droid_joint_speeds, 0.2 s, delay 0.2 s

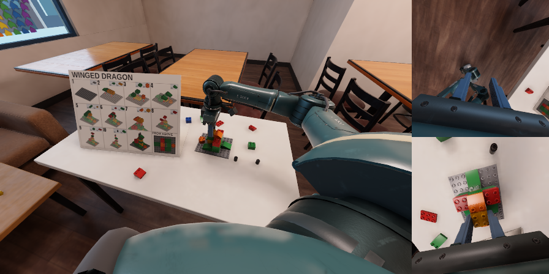R joints 69 52 -70 90 -102 93 -7, 501 -302 85, 0 0 -100, -68 73 0, 30. L joints 5 131 -2 129 -54 68 -96, 307 338 246, 0 0 -100, 82 -58 0, 40. Torso joints 313. Base. Head -30 44. Camera 101 -41 505, 63 -36 -69, -50 -87 0

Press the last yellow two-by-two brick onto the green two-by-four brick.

[-0.07, -0.02, -0.03, -0.03, -0.04, -0.08, -0.01, 1.00, -0.02, 0.01, 0.02, -0.01, 0.01, 0.00, 0.00, 0.64, -0.001, 0.000, 0.000, 0.00, 0.00, 0.00]
